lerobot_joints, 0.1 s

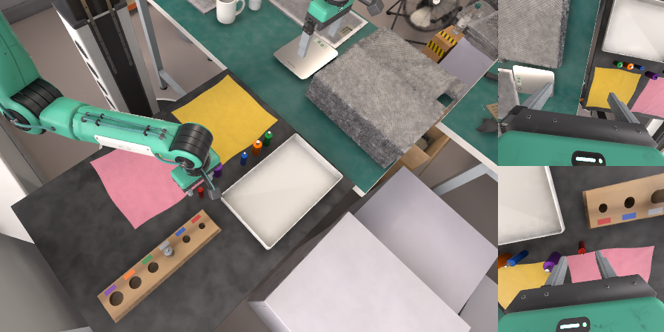R joints 16 7 -31 90 15 -99 32, 520 -102 82, 1 0 -100, -1 -100 0, 56. L joints 39 59 -48 117 67 -97 47, 485 328 289, 0 0 -100, 0 -100 0, 110. Torso joints 866. Base. Camera 775 -247 819, -25 34 -90, 68 73 9
{"right_j1.pos": 16.3, "right_j2.pos": 7.4, "right_j3.pos": -31.3, "right_j4.pos": 89.5, "right_j5.pos": 14.6, "right_j6.pos": -99.1, "right_j7.pos": 31.7, "right_grip.pos": 51, "left_j1.pos": 38.8, "left_j2.pos": 58.9, "left_j3.pos": -47.8, "left_j4.pos": 117.1, "left_j5.pos": 66.8, "left_j6.pos": -96.7, "left_j7.pos": 47.3, "left_grip.pos": 100, "t1.pos": 866.1, "forward.pos": 0.0, "left.pos": 0.0, "turn_left.pos": 0.0}

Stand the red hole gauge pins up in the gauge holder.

{"right_j1.pos": 15.5, "right_j2.pos": 7.4, "right_j3.pos": -31.5, "right_j4.pos": 86.5, "right_j5.pos": 14.1, "right_j6.pos": -95.5, "right_j7.pos": 31.1, "right_grip.pos": 51, "left_j1.pos": 38.8, "left_j2.pos": 58.9, "left_j3.pos": -47.8, "left_j4.pos": 117.0, "left_j5.pos": 66.8, "left_j6.pos": -96.7, "left_j7.pos": 47.3, "left_grip.pos": 100, "t1.pos": 866.1, "forward.pos": 0.1, "left.pos": 0.0, "turn_left.pos": 0.0}
